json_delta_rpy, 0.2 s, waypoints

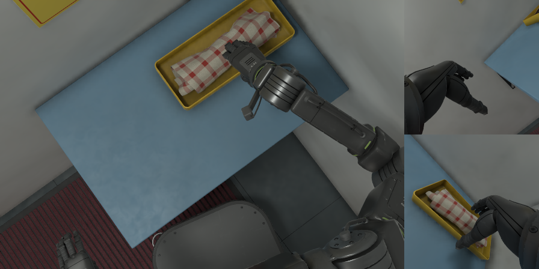R 496 -229 126, 8 -4 -100, 96 27 7, 76, tips 12 -5 105, 17 84 105, 3 84 105, -10 84 102, -23 83 88. L 267 252 91, 45 8 -89, -89 -8 -46, 74, tips 13 5 105, 17 -79 107, 3 -83 105, -11 -83 102, -23 -82 89. Base. Camera 257 -40 1296, 12 -4 -99, -40 -92 -1

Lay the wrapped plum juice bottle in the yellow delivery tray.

{"right": {"position": {"x": -43.5, "y": -3.8, "z": 21.4}, "rotation": {"roll": 4.1, "pitch": -4.1, "yaw": -0.6}, "grip": 0.96, "thumb": {"thumb_x": -0.1, "thumb_y": -0.1, "thumb_z": -0.1}, "index": {"index_x": -0.1, "index_y": 0.5, "index_z": 0.5}, "middle": {"middle_x": 0.1, "middle_y": 0.7, "middle_z": 0.6}, "little": {"little_x": -0.2, "little_y": 0.7, "little_z": -0.4}}, "left": {"position": {"x": 0.2, "y": 0.1, "z": 0.0}, "thumb": {"thumb_x": -0.1, "thumb_y": -0.4, "thumb_z": -0.3}, "index": {"index_x": 0.0, "index_y": -3.8, "index_z": -1.4}, "middle": {"middle_x": 0.3, "middle_y": 0.2, "middle_z": -0.3}, "ring": {"ring_x": -0.1, "ring_y": 0.6, "ring_z": 0.3}, "little": {"little_x": -0.3, "little_y": -0.3, "little_z": -0.1}}}
